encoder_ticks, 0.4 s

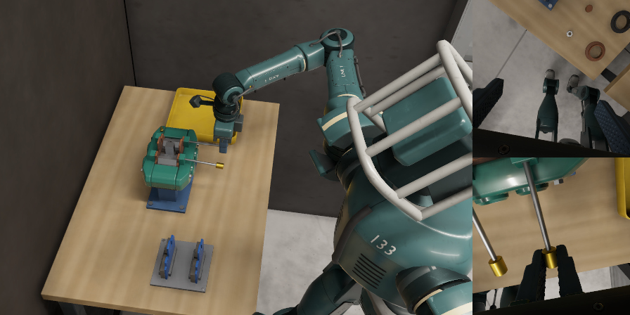R joints 91 113 -100 124 -96 82 35, 248 -488 154, 2 -2 -100, -40 -91 1, 14. L joints 105 50 -83 112 106 -103 65, 400 196 326, 0 0 -100, 0 -100 0, 110. Torso joints 429. Base. Camera 531 460 1243, -21 -62 -75, -96 28 4
3087,3333,916,3457,951,2985,2449,14,3242,2611,1102,3322,3256,877,2786,110,429,0,0,2048

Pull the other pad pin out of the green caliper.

3084,3349,905,3473,927,2953,2453,28,3242,2611,1102,3322,3256,877,2786,110,429,0,0,2048
